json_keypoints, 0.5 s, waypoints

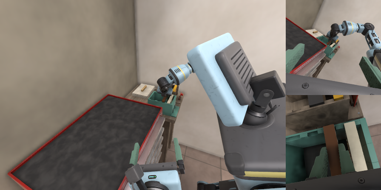R 477 -506 934, -5 -57 -82, -100 9 0, 21. L 402 171 1183, 22 -97 -7, -93 -23 28, 110. Base. Camera 352 419 1523, 28 -80 -53, -95 -33 -2
{"right": {"points": [483.0, -437.6, 1032.0, 497.5, -508.0, 933.7, 456.5, -504.2, 933.6]}, "left": {"points": [375.2, 287.6, 1191.6, 341.2, 155.8, 1201.2, 462.4, 186.1, 1165.2]}, "base": [0.0, 0.0, 0.000]}

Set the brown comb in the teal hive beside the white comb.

{"right": {"points": [480.5, -437.1, 1028.2, 485.0, -506.4, 929.8, 465.1, -504.7, 929.7]}, "left": {"points": [375.2, 287.6, 1191.5, 341.2, 155.8, 1201.2, 462.4, 186.0, 1165.1]}}
